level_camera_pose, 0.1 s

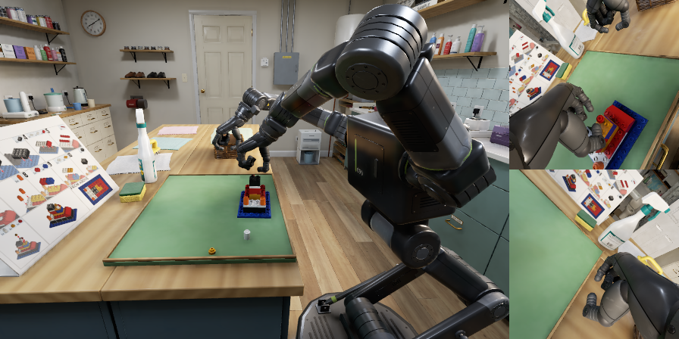R -105 279 935, -4 100 -1, -98 -4 -22, 12, tips 18 28 106, 17 66 107, 6 43 74, -10 40 66, -21 39 60. L -2 281 718, 1 100 0, 89 -1 -46, 12, tips 18 -27 106, 17 -66 108, 6 -43 74, -10 -40 66, -21 -39 59. Base. Camera 392, 0 35 94, 100 -1 0
R474570484496600499402496478012t500500500i500500500m500500500r500500500l500500500 L500570429501600500589499454012t500500500i500500500m500500500r500500500l500500500 B500500500

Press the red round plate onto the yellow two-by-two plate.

R474570484496600499402496478013t500501500r500499499 L503572428501600500595499468012
